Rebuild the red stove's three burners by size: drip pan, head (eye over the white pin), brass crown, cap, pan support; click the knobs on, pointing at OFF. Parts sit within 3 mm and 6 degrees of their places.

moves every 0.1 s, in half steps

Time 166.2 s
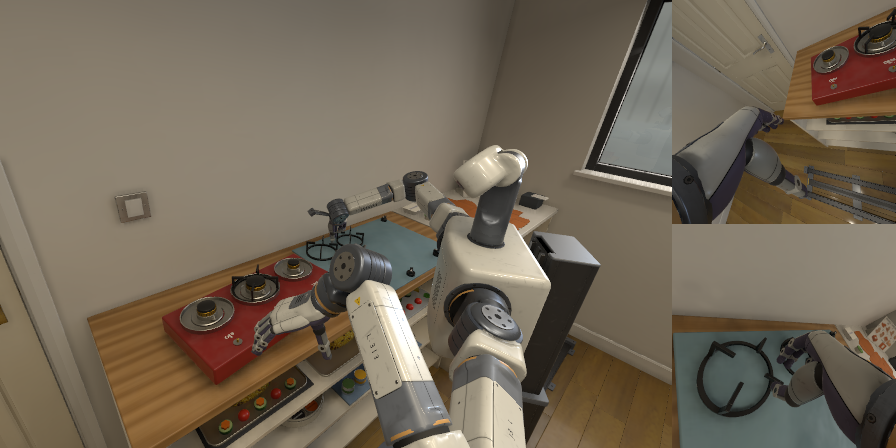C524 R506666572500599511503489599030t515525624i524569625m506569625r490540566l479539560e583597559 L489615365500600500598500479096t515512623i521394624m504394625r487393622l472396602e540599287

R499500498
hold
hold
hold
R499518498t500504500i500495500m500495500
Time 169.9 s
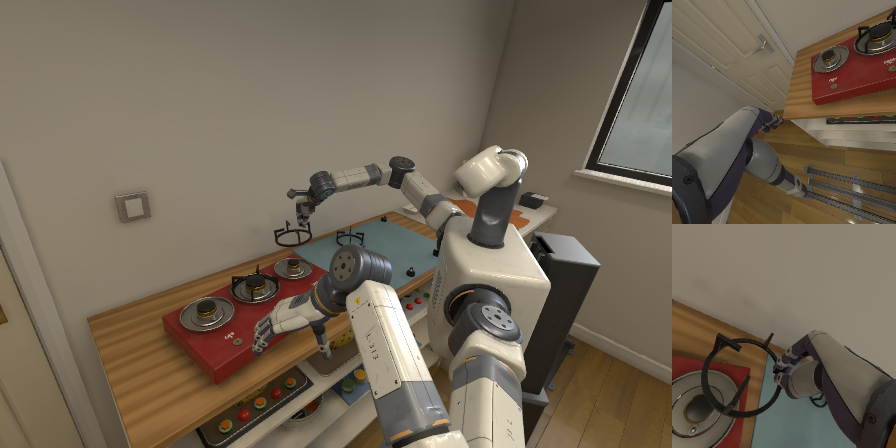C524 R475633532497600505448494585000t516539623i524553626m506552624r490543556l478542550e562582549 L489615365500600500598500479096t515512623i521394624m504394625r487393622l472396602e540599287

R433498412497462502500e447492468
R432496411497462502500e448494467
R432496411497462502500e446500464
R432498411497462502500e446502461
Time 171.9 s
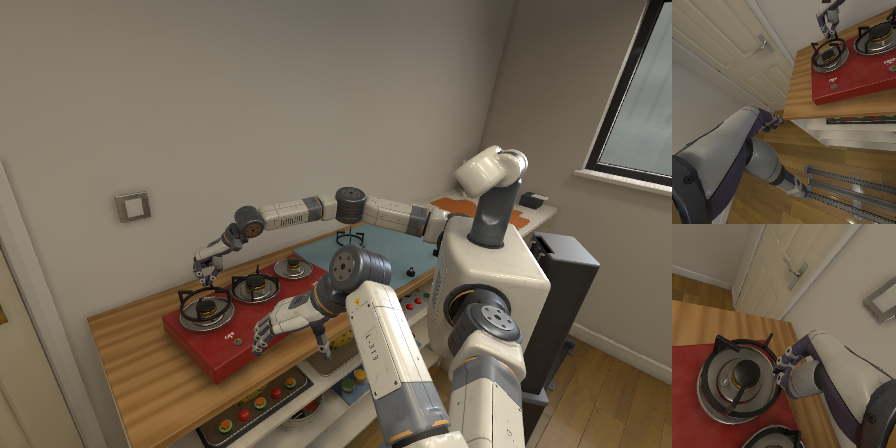C524 R414647454489599494401489489000t515539623i524553626m506552624r490543556l478542550e517598499 L489615365500600500598500479096t515512623i521394624m504394625r487393622l472396602e540599287

R500518500
R500514500
R502508499
hold
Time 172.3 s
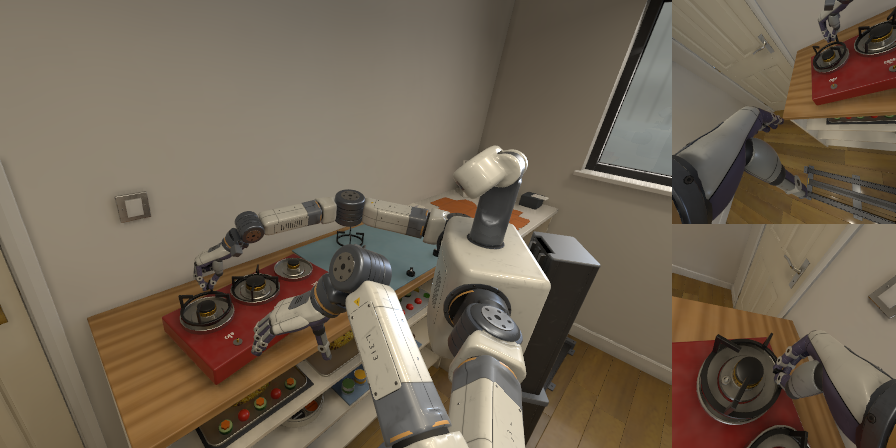C524 R414650454489599494401488489000t515539623i524553626m506552624r490543556l478542550e516600499 L489615365500600500598500479096t515512623i521394624m504394625r487393622l472396602e540599287

hold
hold
R503500500502500503500
R504502502505498509500
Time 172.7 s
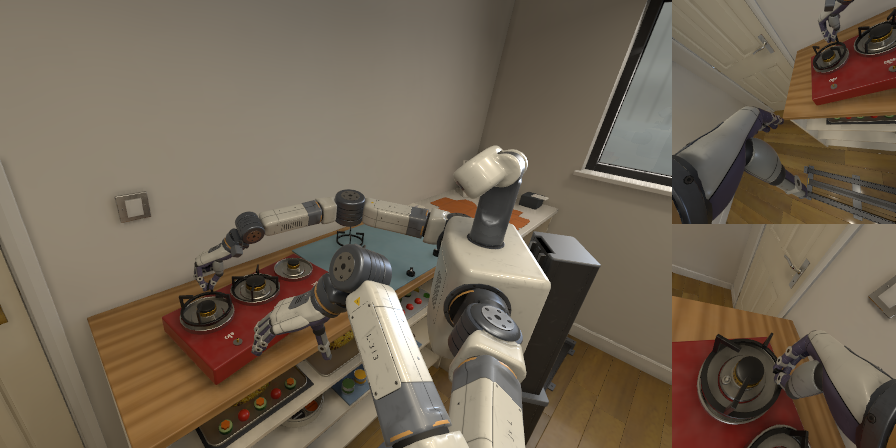C524 R414650454488599494401488489000t515539623i524553626m506552624r490543556l478542550e517600500 L489615365500600500598500479096t515512623i521394624m504394625r487393622l472396602e540599287

R504504502503498508500
R503506500
R502510499
R500514497
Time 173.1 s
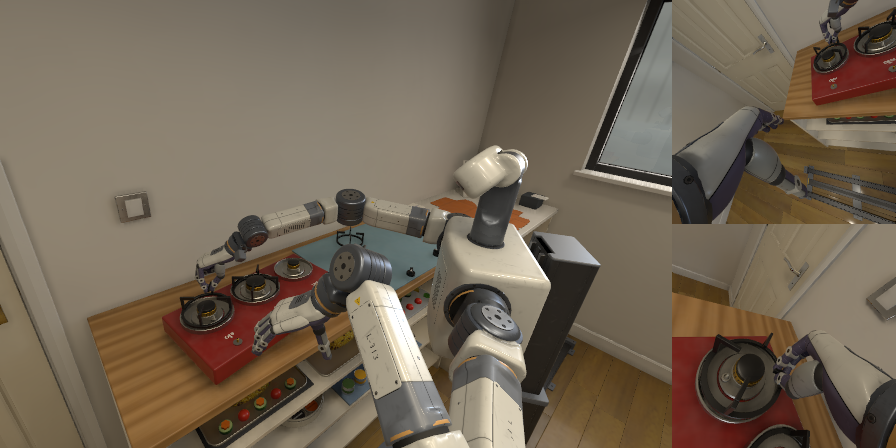C524 R415652454485599496402485488000t515539623i524553626m506552624r490543556l478542550e517600501 L489615365500600500598500479096t515512623i521394624m504394625r487393622l472396602e540599287

R500514497497500500500
R500512497494500499500
R500512503492500499500
R497512510489500499500t508550461i490468479m497472481
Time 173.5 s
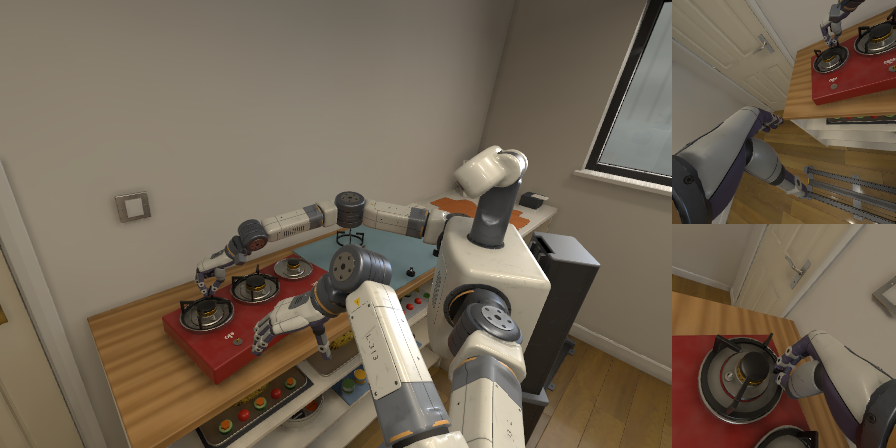C524 R415655454486599493402485488000t515539623i524553626m506552624r490543556l478542550e517603501 L489615365500600500598500479096t515512623i521394624m504394625r487393622l472396602e540599287

R497510510489500499500
R499506506
R500502500
hold
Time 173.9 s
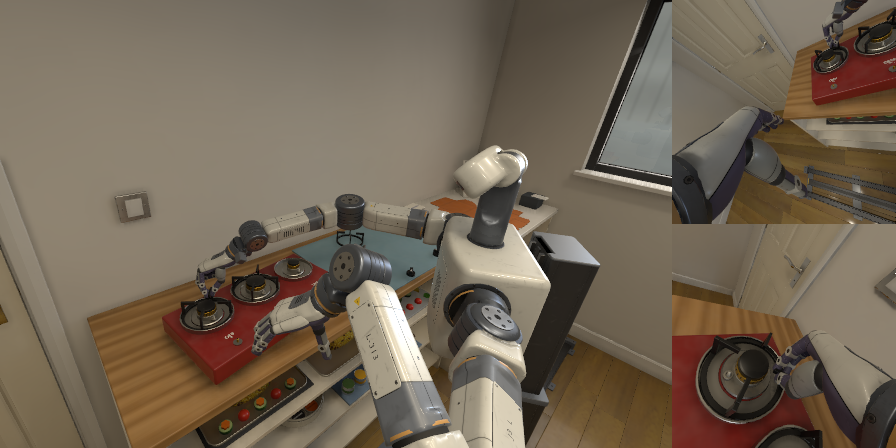C524 R414657455486598489402485489000t515539623i524552626m506553625r490543556l478542550e517605503 L489615365500600500598500479096t515512623i521394624m504394625r487393622l472396602e540599287

hold
hold
R501500502499504498500
R501500502499508498500
hold
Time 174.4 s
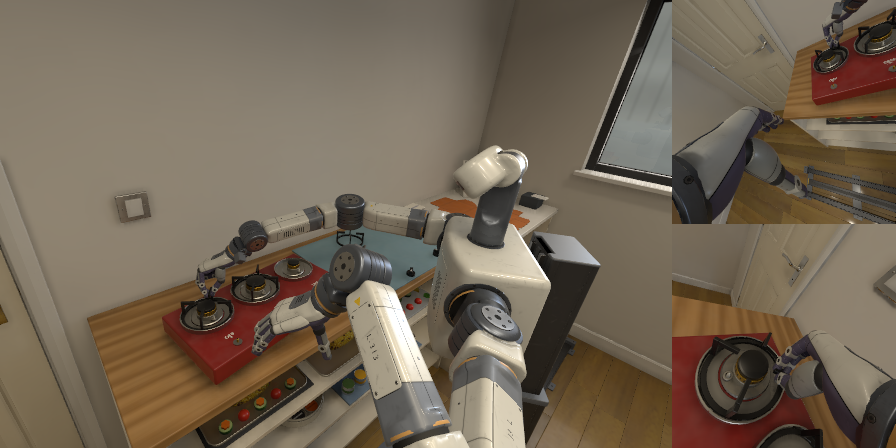C524 R414657455486598489401485491000t515539623i524552626m506553625r490543556l478542550e517605502 L489615365500600500598500479096t515512623i521394624m504394625r487393622l472396602e540599287

hold
Rm497471479
hold
R500502500t506543473i492475486m498477485
Rt501516494i497491496m499492496
R500504500t500499500i500501500m500501500
Rt500497500i500503500m500503500
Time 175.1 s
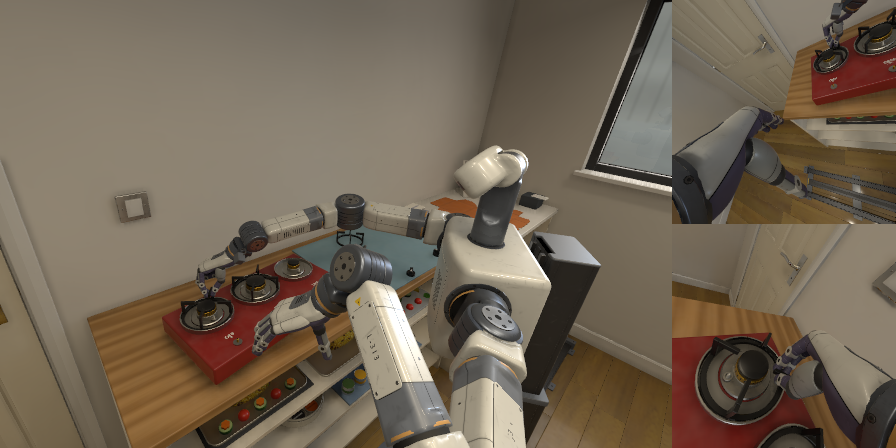C524 R414657455486598489401485492001t515537624i524553626m506554625r490543556l478542550e517605502 L489615365500600500598500479096t515512623i521394624m504394625r487393622l472396602e540599287

R500500500t500496500i500505500m500505500
R502482503t500485500i500518499m500516499r500498504l500499504e501482504
R506460511t500485500m500515500l500499503
R523448535500502500500t500491500i500511499m500510500r500498507l501498506
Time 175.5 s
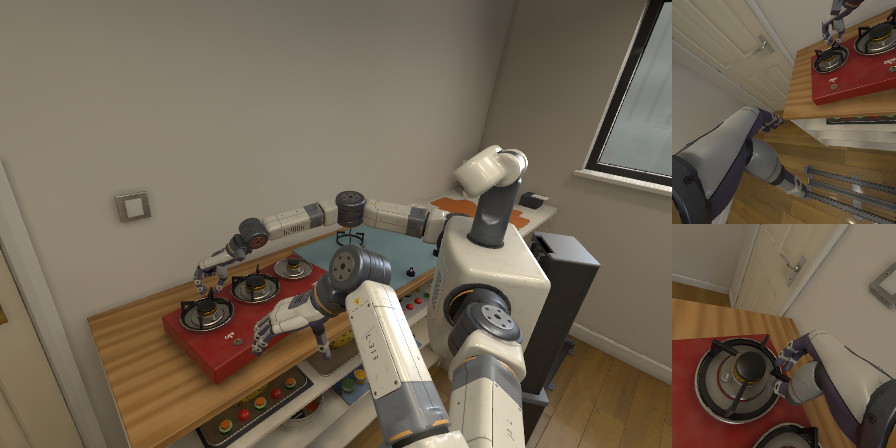C524 R415653456486598489401485492027t515526624i524567625m506567625r490541559l478541553e518602504 L489615365500600500598500479096t515512623i521394624m504394625r487393622l472396602e540599287

R544452562t500499500i499502500r500500504l500499502
R558470584502502499500r500500504l500500502
R565492592502502499500l500500502e554482595
R567506595502502499500r500500502e563486593
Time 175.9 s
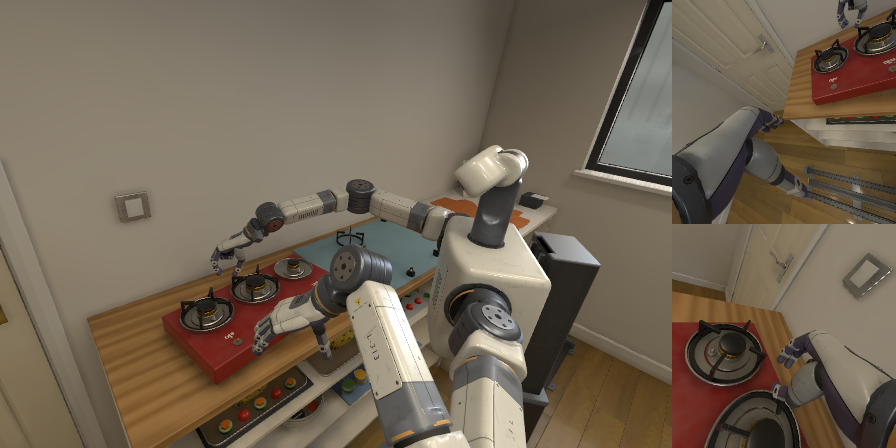C524 R426647471486599490401485494030t515524624i523570625m506570625r490541564l478540556e527596522 L489615365500600500598500479096t515512623i521394624m504394625r487393622l472396602e540599287

R565508592502502499500r500500502e568494586
R565510592l500500502e565500576
R565510592502502499500r500499501
R566510593l501500501
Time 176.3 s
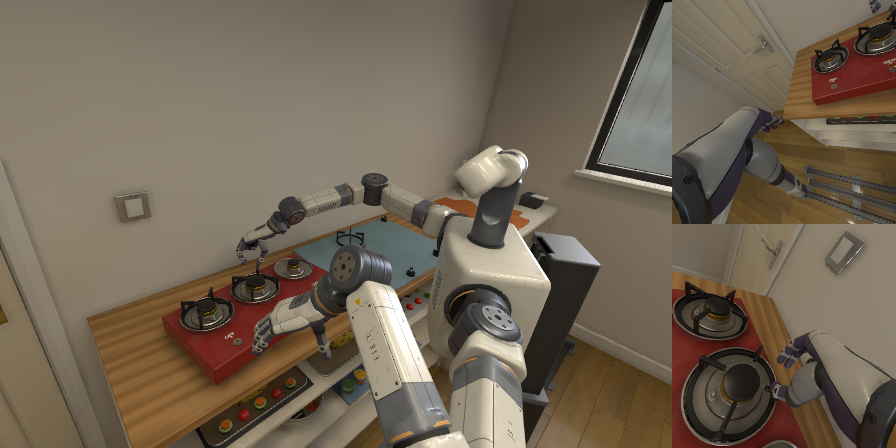C524 R440649491486599491401485495030t515524624i523569625m506570625r490541566l478540559e542596539 L489615365500600500598500479096t515512623i521394624m504394625r487393622l472396602e540599287

R566512593503502498500l501499501
R565512592e578506553
R565510592e581500548
R566510593502502499500
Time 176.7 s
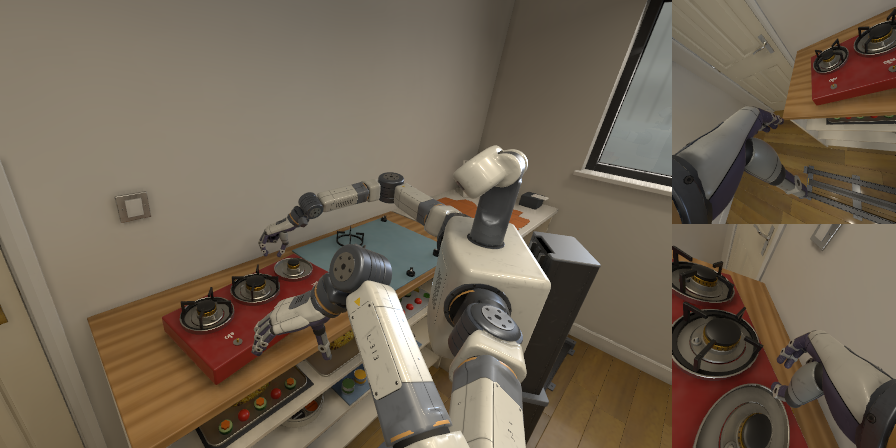C524 R454651510487599493401486496030t515524624i523569625m506570625r490540566l479539560e559597551 L489615365500600500598500479096t515512623i521394624m504394625r487393622l472396602e540599287

R565510592
R565510592502502499500
R565510592502502499500
R565512592502502499500
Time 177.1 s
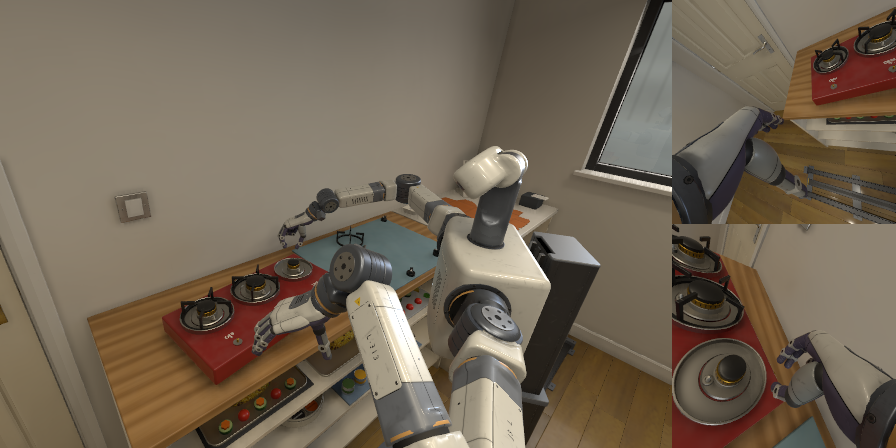C524 R468653530487599494401486497030t515524624i523569625m506570625r490540566l479539560e577600558 L489615365500600500598500479096t515512623i521394624m504394625r487393622l472396602e540600287

R566512593500502497500
R566510593502502499500e574504510
R565510592502502499500
R565510592502502499500
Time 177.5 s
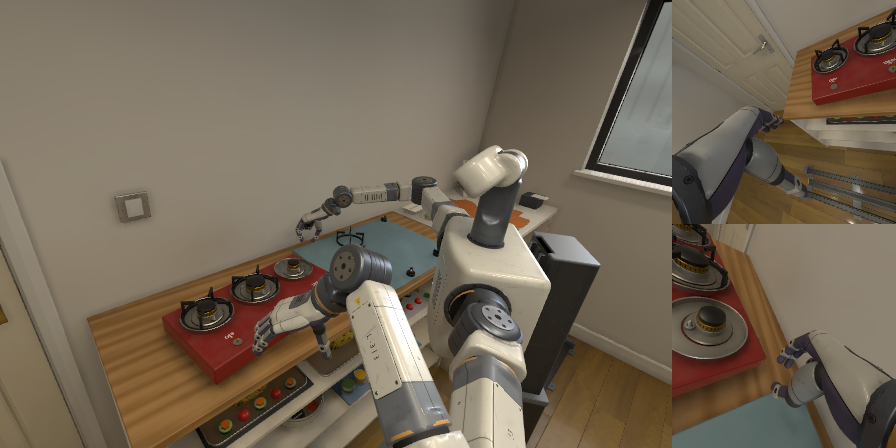C524 R482656549487599495401487499030t515524624i523569625m506570625r490540566l479539560e594602560 L489615365500600500598500479096t515512623i521394624m504394625r487393622l472396602e540599287

R566510593503502498500
R565510592
R565512592502502499500
R566510593502504499500
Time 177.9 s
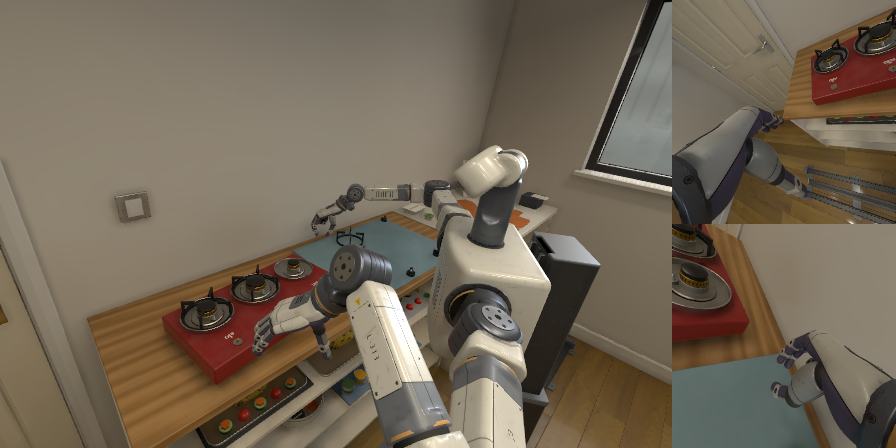C524 R496658569488599497401488500030t515524624i523569625m506570625r490540566l479539560e606605560 L489615365500600500598500479096t515512623i521394624m504394625r487393622l472396602e540599287

R566510593
R565510592503502500500
R564510594
R565512592502502499500
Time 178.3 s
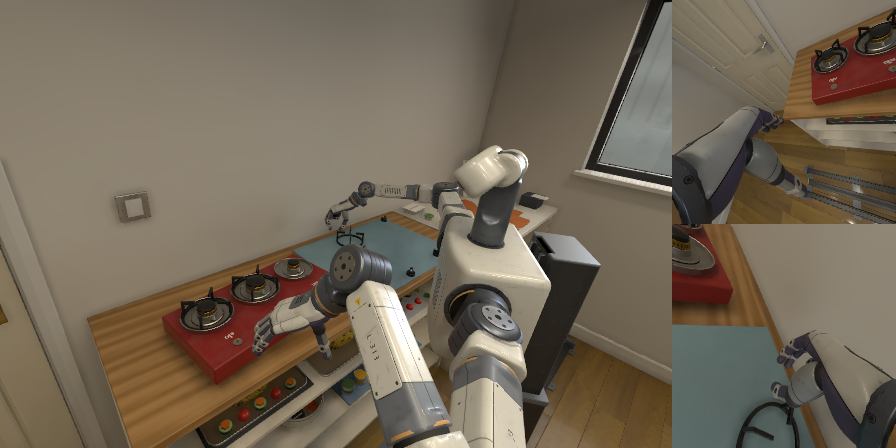C524 R510660588488599498401488502030t515524624i523569625m506570625r490540566l479539560e614606559 L489615365500600500598500479096t515512623i521394624m504394625r487393622l472396602e540599287

R566512593503502498500
R562514588503502498500
R558516584
R544520562
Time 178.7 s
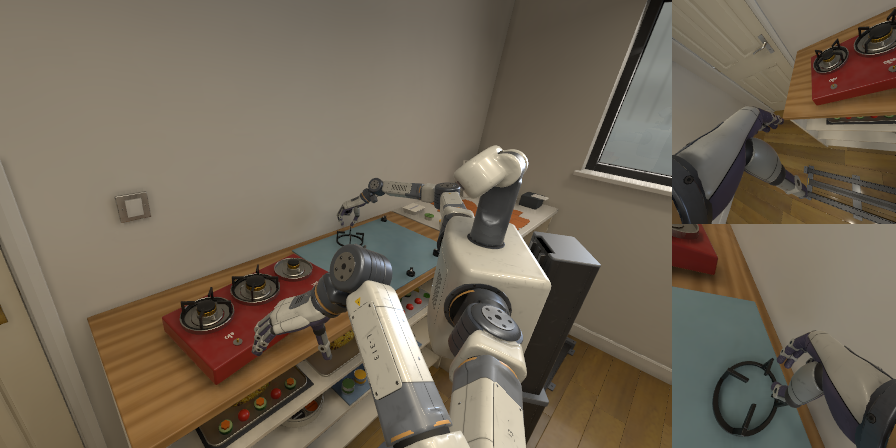C524 R524663607489599499401489503030t515524624i523569625m506570625r490540566l479539560e615606559 L489615365500600500598500479096t515512623i521394624m504394625r487393622l472396602e540599287

R527522540503502500500
R512514519
hold
hold
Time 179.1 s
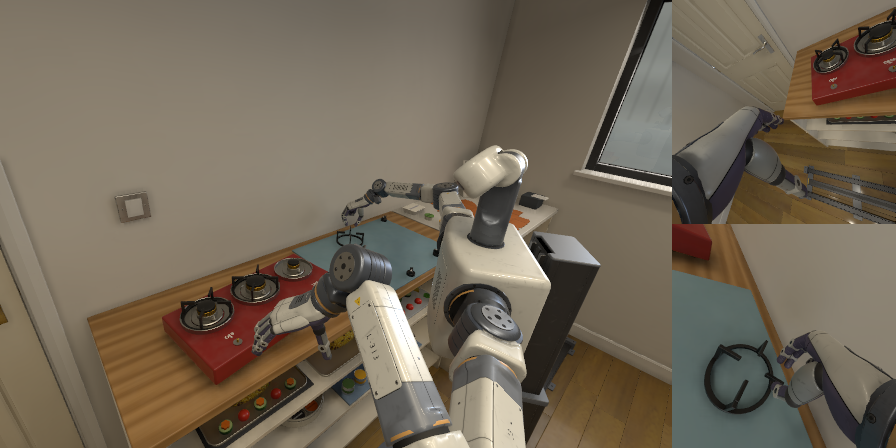C524 R528666613489599500401489504030t515524624i523569625m506570625r490540566l479539560e614606559 L489615365500600500598500479096t515512623i521394624m504394625r487393622l472396602e540599287

hold
R498518501t500503500i500496500m500495500
R498534501
R498538501t500503501i500496500
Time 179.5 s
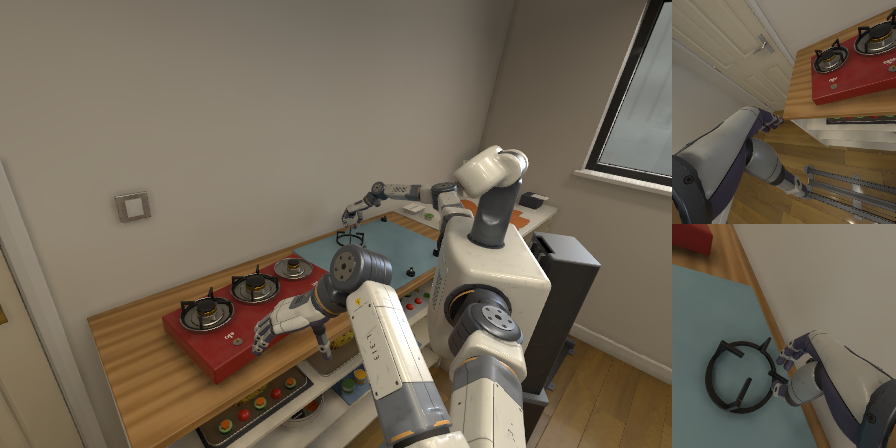C524 R527670613489599500401489504024t515527624i523566625m506565625r490540566l479539560e613606559 L489615365500600500598500479096t515512623i521394624m504394625r487393622l472396602e540599287

R500526500t500503501i500496500m500495500
R502514499t500503500i500496500m500495500
Rt500505500i500496500
Rt500505500i500495500m500495500
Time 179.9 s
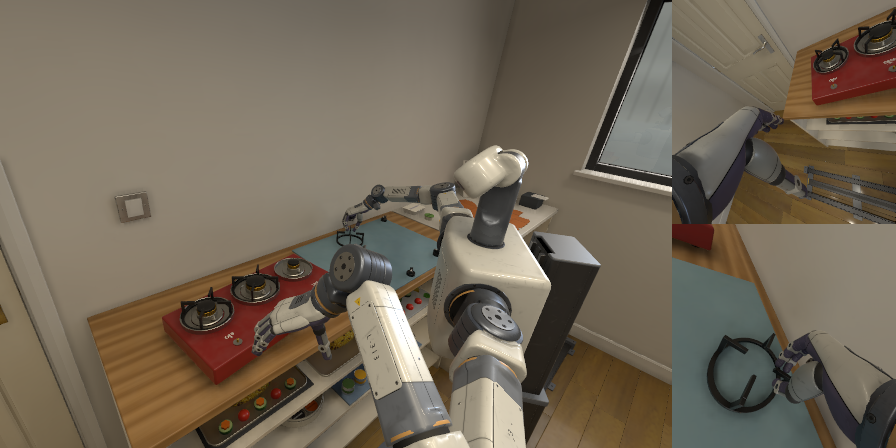C524 R528673613489599501401489504015t515531624i523562625m506560625r490540566l479539560e612606559 L489615365500600500598500479096t515512623i521394624m504394625r487393622l472396602e540599287

Rt500504500i500495500m500495500
R498500501t500505500i500495500m500495500
Rt500505500i500495500m500495500
Rt500505500i500495500m500495500
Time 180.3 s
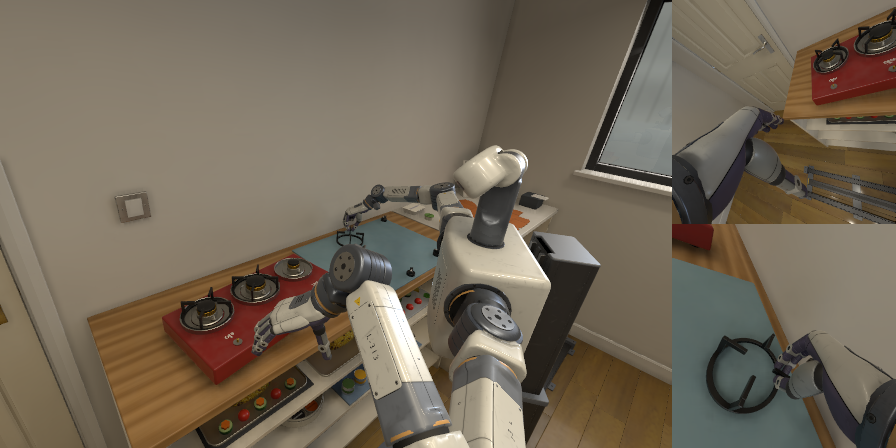C524 R527673613489599501401489504005t515536625i524556626m506555626r490540566l479539560e612606559 L489615365500600500598500479096t515512623i521394624m504394625r487393622l472396602e540599287

Rt500505500i500495500m500500499
Rt501511496i499495498m500494497
Rt504534482i496484492m499483490r500500498l500501498
Rt509550463i493474484m498474482r500500497l501500497
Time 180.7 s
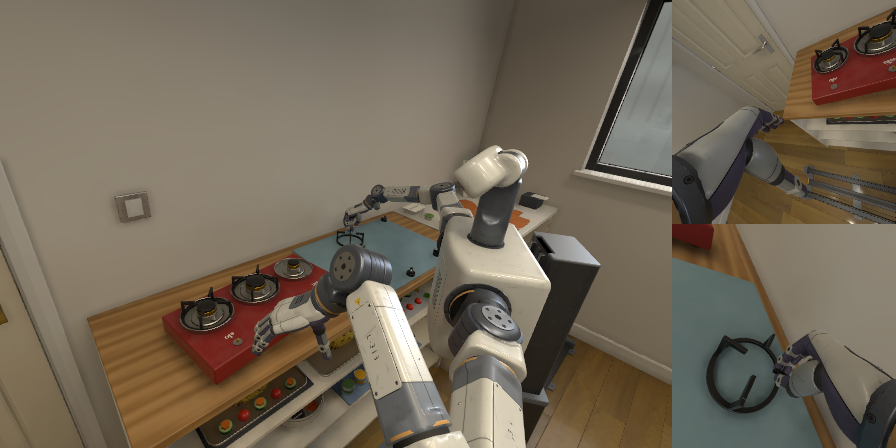C524 R527673613489599501401489504000t515539624i523554625m505554625r490540565l479539559e612606559 L489615365500600500598500479096t515512623i521394624m504394625r487393622l472396602e540599287

Rt510553456i493470481m498471479
Rt511552457r500500497l501500497
Rt510551458m498471479r500500497
R499498498l500500498
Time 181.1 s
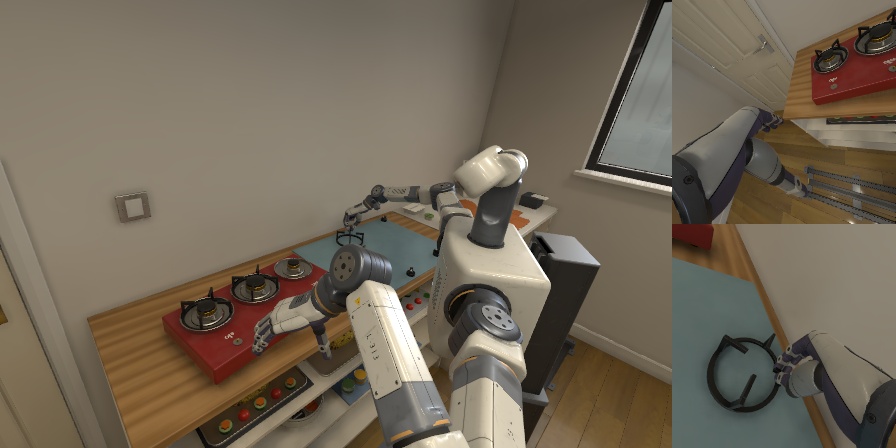C524 R527673613489599501401489504000t515540623i524554625m506554625r491540561l479539555e612606559 L489615365500600500598500479096t515512623i521394624m504394625r487393622l472396602e540599287

Rr500500497l500500498
R499498498
Rr499500497l500501498
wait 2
R495482491r500501499l500501499
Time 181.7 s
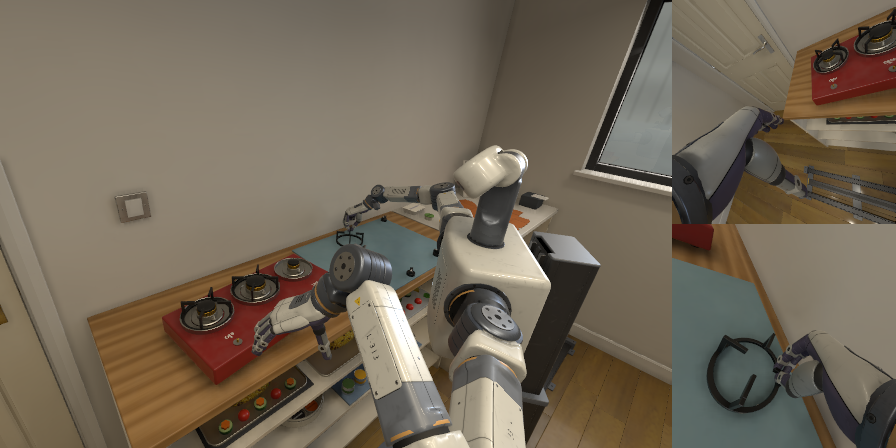C524 R527673613489599501401489504000t515540623i524554625m506554625r490540558l479540553e612606559 L489615365500600500598500479096t515512623i521394624m504394625r487393622l472396602e540599287

R487464477
R472454451499498498500
R458454431499496498500t510551459r500501499l500501499
R449454416498496501500
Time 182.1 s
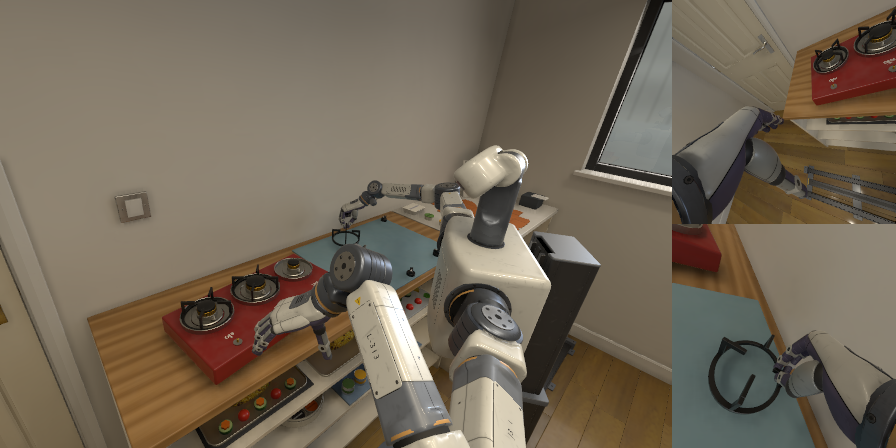C524 R520664602490599500401490502000t515540623i524554625m506554625r490541557l478541552e615606559 L489615365500600500598500479096t515512623i521394624m504394625r487393622l472396602e540599287

R448458411498496501500
R447462410497496500500m497471480r500502499
R444464407497496500500
R444464407497496500500
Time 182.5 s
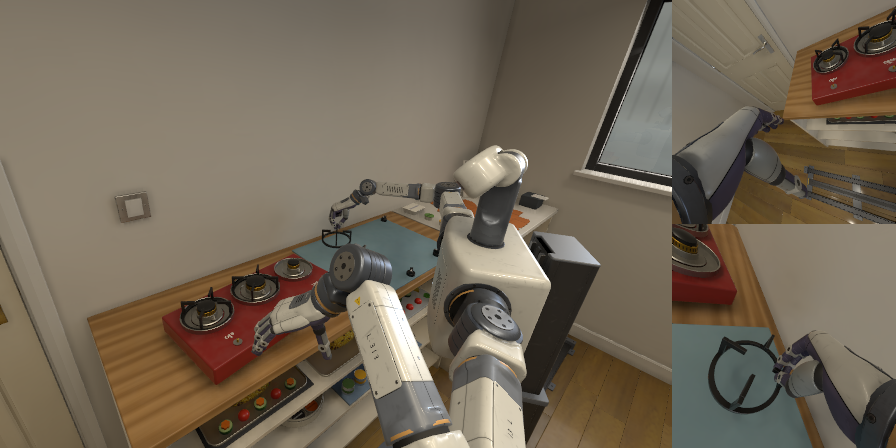C524 R509656582489599499401489499000t516540623i524554625m506554625r490543556l478542551e615605559 L489615365500600500598500479096t515512623i521394624m504394625r487393622l472396602e540599287

R445464408497496500500
R445464408498496501500
R445464408498496501500
R444464409497496500500
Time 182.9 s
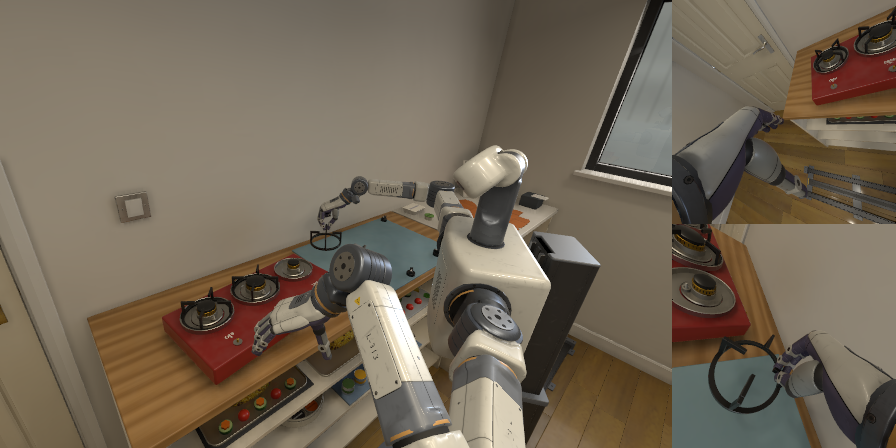C524 R497649563489599498401489496000t516540623i524554625m506554625r490543556l478542551e609605560 L489615365500600500598500479096t515512623i521394624m504394625r487393622l472396602e540599287

R445464408496496501500
R445464408497494500500e444488503 Le501500502
R445464408e439484500
R444462409498496501500e435484498
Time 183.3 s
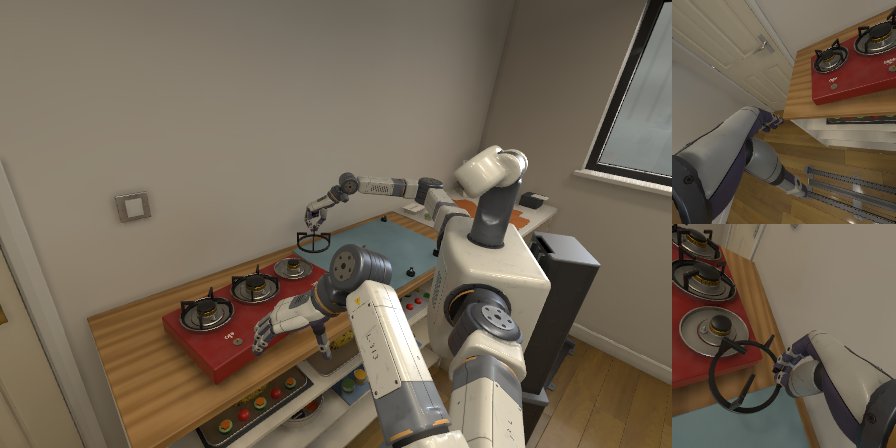C524 R485642544490599497401489493000t516540623i524554625m506554625r490543556l478542551e597603560 L489615365500600500598500479096t515512623i521394624m504394625r487393622l472396602e540599287

R445466408498496501500e429488495
R447470410498496501500e426482490
R447480410497496500500
R454500422497496500500
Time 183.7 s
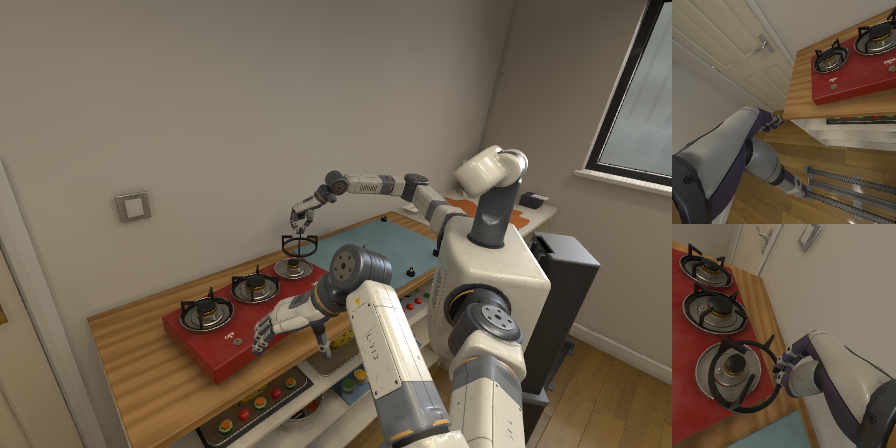C524 R473637525489599496401489490000t516540623i524554625m506554625r490543556l478542551e582599559 L489615365500600500598500479096t515512623i521394624m504394625r487393622l472396602e540599287

R466526440
R482544468498498501500
R494546489
R502538499
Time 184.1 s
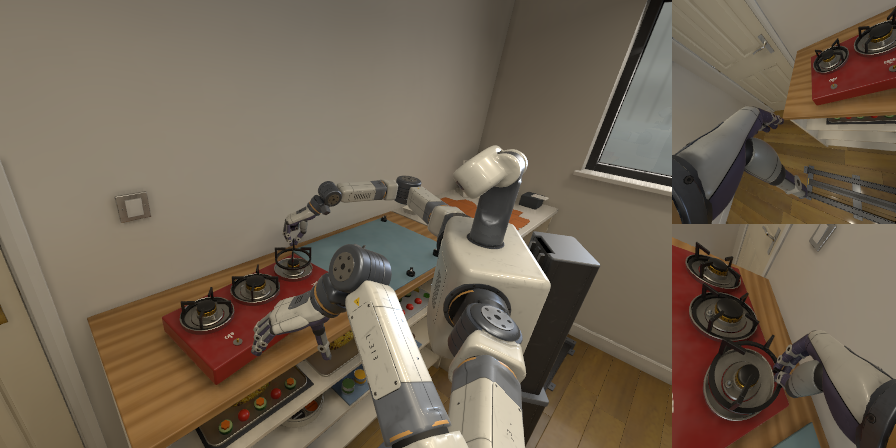C524 R470646519489599495401489489000t516540623i524554625m506553625r490543556l478542551e575601557 L489615365500600500598500479096t515512623i521394624m504394625r487393622l472396602e540599287

R503526500
R500518500
R500514500
hold
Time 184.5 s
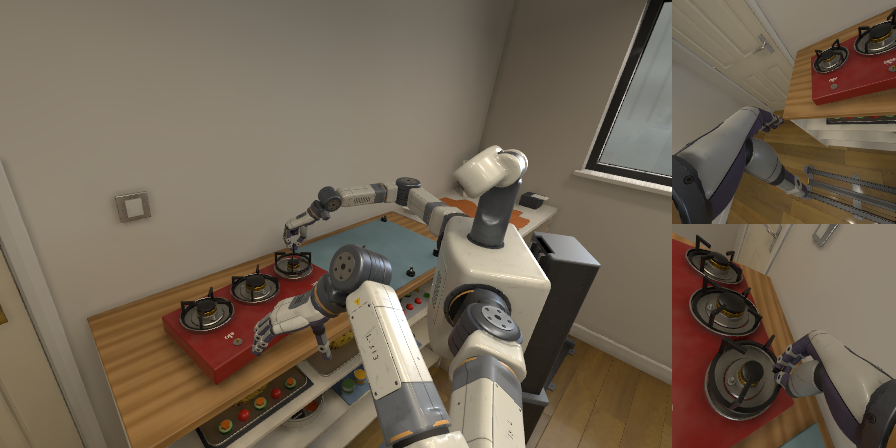C524 R470650519489599495401489489000t516540623i524554625m506554625r490543556l478542551e575603557 L489615365500600500598500479096t515512623i521394624m504394625r487393622l472396602e540599287

hold
R502498499500500500500t509551460i492469481m497472480
hold
hold
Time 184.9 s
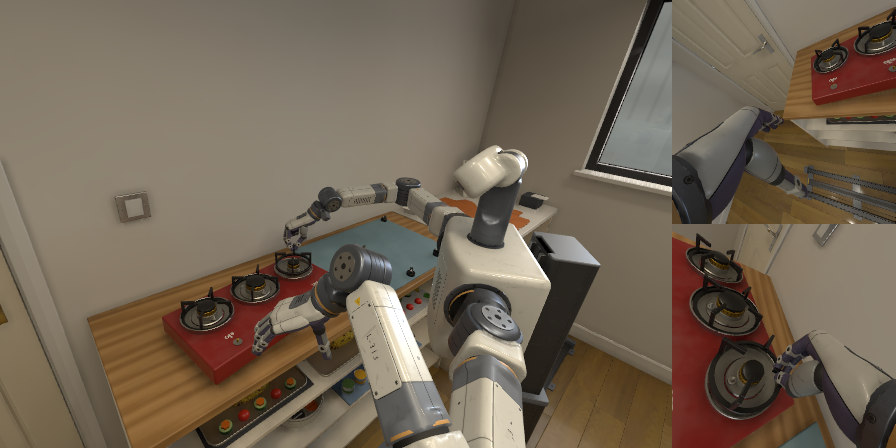C524 R470650519489599495401489489000t516540623i524554625m506554625r490543556l478542551e575603557 L489615365500600500598500479096t515512623i521394624m504394625r487393622l472396602e540599287

R501500502502498503500
R502502503507498505500
R504504502
R503506500
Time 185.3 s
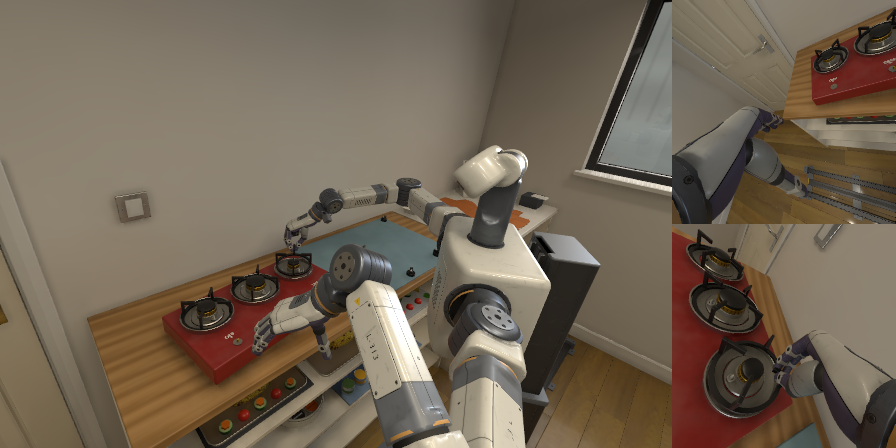C524 R470651519487599498402487488000t516540623i524554625m506554625r490543556l478542551e576603557 L489615365500600500598500479096t515512623i521394624m504394625r487393622l472396602e540599287

R500510500
R502514499
R500514497497500500500
R500514497494500499500
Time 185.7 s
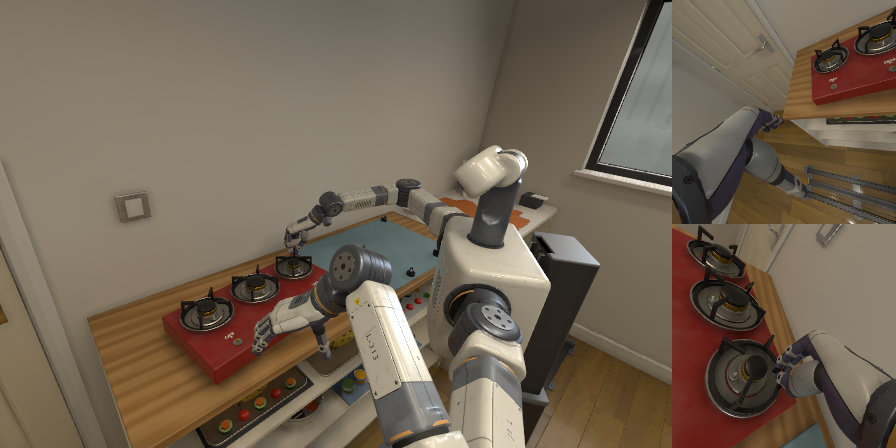C524 R470654519487599497402487488000t516540623i524554625m506554625r490543556l478542551e576604557 L489615365500600500598500479096t515512623i521394624m504394625r487393622l472396602e540599287

R500512503490500500500
R499512508489500499500
R497510510492500499500
R498506504494500499500
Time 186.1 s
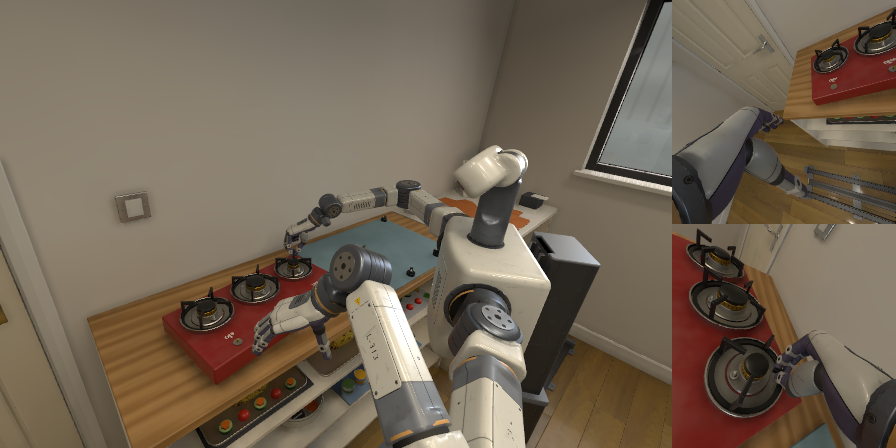C524 R470657520488599491402487489000t516540623i524554625m506554625r490543556l478542551e576606558 L489615365500600500598500479096t515512623i521394624m504394625r487393622l472396602e540599287

R498502501
hold
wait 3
R502502499t505542473i494475486m498478486
Rt501516494i498491496m499492496
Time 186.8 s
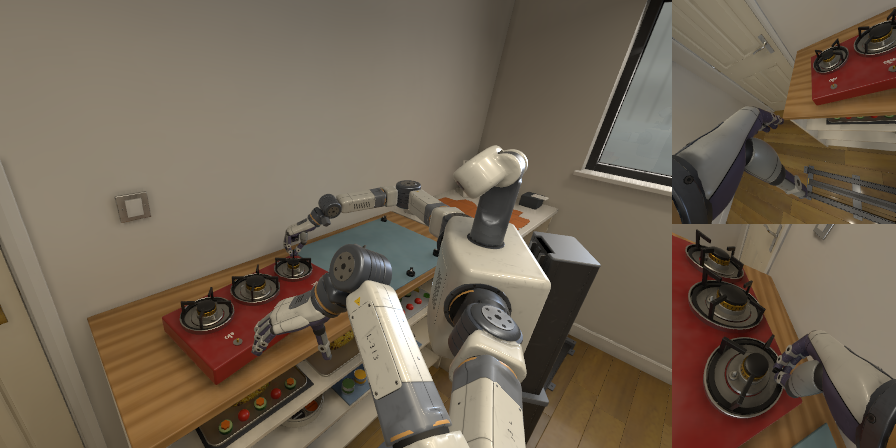C524 R470657520488599491402487489000t516540623i524554625m506554625r490543556l478542551e576606558 L489615365500600500598500479096t515512623i521394624m504394625r487393622l472396602e540599287

Rt500499500i500501500m500501500
R501500502t500497500i500503500m500503500
R504482502500498500500t500496500i500505500m500505500
R512462506t500484500i500516499m500517500r500498504l501498502e515482503 Le500500500
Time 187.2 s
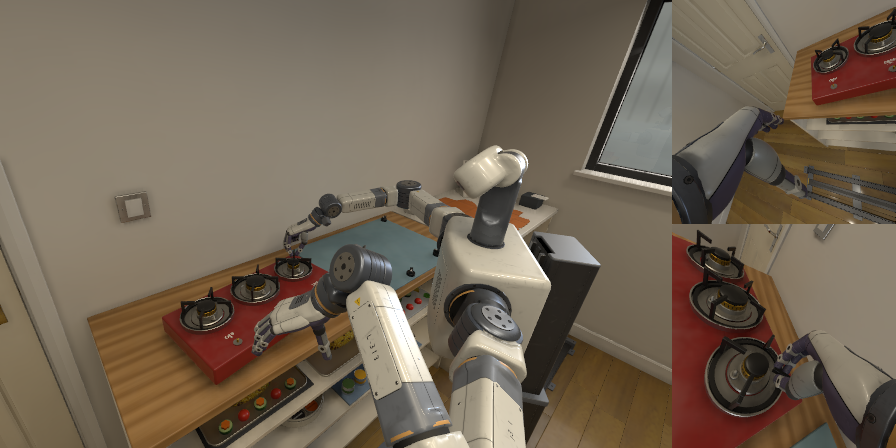C524 R470656520488599491402487488006t515536624i524557626m506557625r490543556l478542551e577606558 L489615365500600500598500479096t515512623i521394624m504394625r487393622l472396602e540599287

R541450516500494500500t500483500i500518499m500517500r500499504l500499503
R572454530502490499500t500487500i500512500m500512500r500498507l501498506
R594474538503488500500t500495500
R602498542503488500500r500500504l500499502
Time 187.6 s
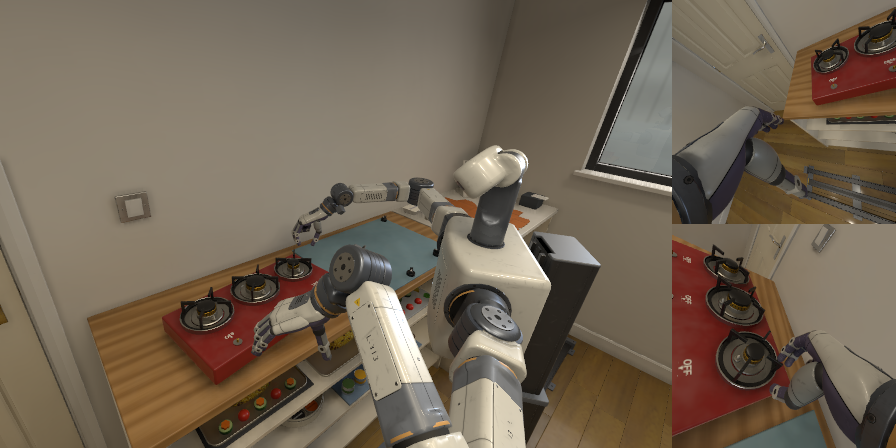C524 R483647526488599491402487482037t515521624i524573625m506573625r490541562l479539556e591603560 L489615365500600500598500479096t515512623i521394624m504394625r487393622l472396602e540599287

R605512542503486498500r500500502l500500502
R603514541503486498500r500500502
R605514542502486499500
R605514542502486499500r500500502l500500502
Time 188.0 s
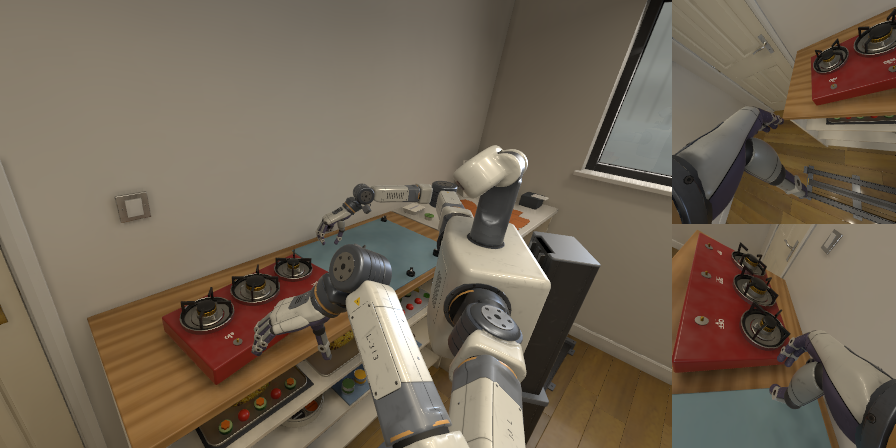C524 R505650534489599492405488473037t515521624i524573625m506573625r490541565l478539558e614605559 L489615365500600500598500479096t515512623i521394624m504394625r487393622l472396602e540599287

R606514544503486498500e597506472
R605516542503486498500e595512466
R605516542502486499500e590514462
R605514542502484499500e583510460
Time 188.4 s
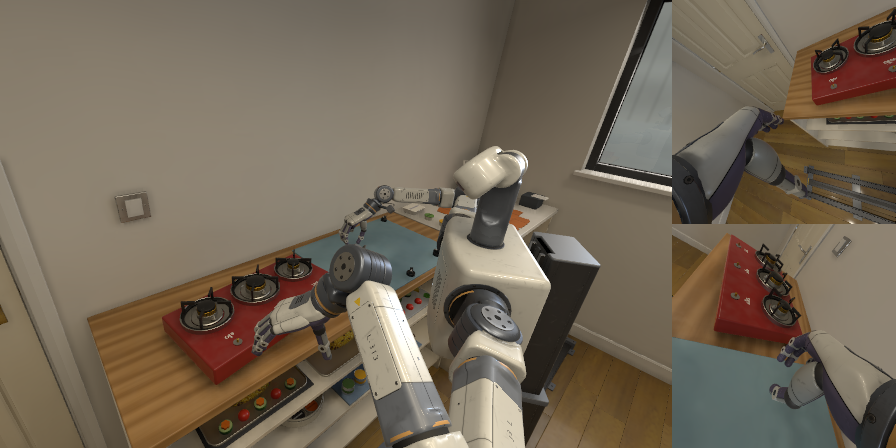C524 R528653543491599493408489463037t515521624i524573625m506573625r490541566l478539560e635607552 L489615365500600500598500479096t515512623i521394624m504394625r487393622l472396602e540600287

R606514544503484498500e578514456
R606516544503486498500
R603516543500486497500
R602514542502486496500
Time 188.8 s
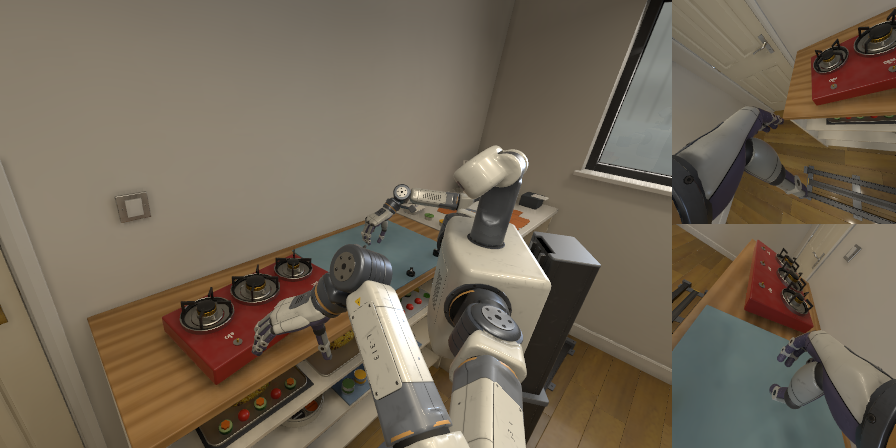C524 R550656552492599494412490453037t515521624i524573625m506573625r490541566l478539560e650609542 L489615365500600500598500479096t515512623i521394624m504394625r487393622l472396602e540599287

R604514545503486498500
R603514543503486498500
R605516542502486499500
R605516542502486499500e528508471
